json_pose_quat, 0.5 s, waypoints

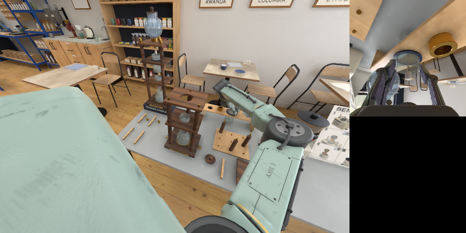R 924 259 130, 60 -22 -77, 34 94 0, 56. Base. Head 48 42. Camera 212 62 616, 50 55 -67, 74 -67 0
{"arm": {"position": [0.924, 0.259, 0.130], "rotation": [0.337, 0.160, 0.926, -0.059], "gripper": 0.056}, "base": [0.000, 0.000, 0.000], "head": [0.833, 0.730]}

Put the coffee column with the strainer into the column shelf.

{"arm": {"position": [0.909, 0.263, 0.252], "rotation": [0.339, 0.135, 0.930, -0.051], "gripper": 0.048}, "head": [0.830, 0.730]}
